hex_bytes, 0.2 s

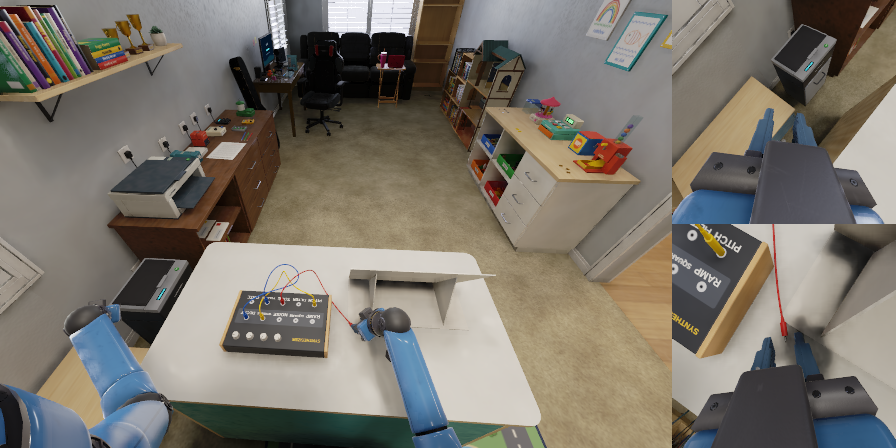R 78 818 395, -31 86 39, 79 0 62, 30. L -719 757 400, -53 71 46, 83 32 46, 30. Base. Camera 887, 0 68 73, 100 0 0

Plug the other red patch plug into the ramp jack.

7FF80180180C8007FEAD7800800800800800800AEE800800800
